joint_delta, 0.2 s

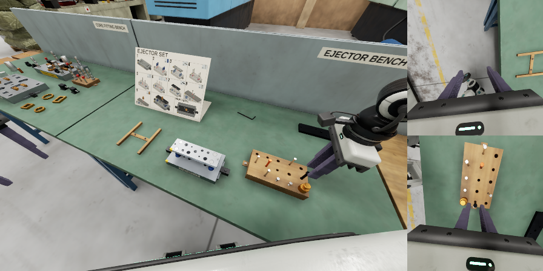R joints 123 92 -121 131 -89 92 -20, 305 -376 102, 0 0 -100, 86 -50 0, 27. L joints 85 83 -70 108 94 -104 85, 376 441 171, 0 0 -100, 87 -50 0, 72. Torso joints 328. Base. Head -7 49. Camera 148 -9 494, 65 -8 -75, -12 -99 0

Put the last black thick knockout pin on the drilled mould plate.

R498498499499498497501500 B500500500
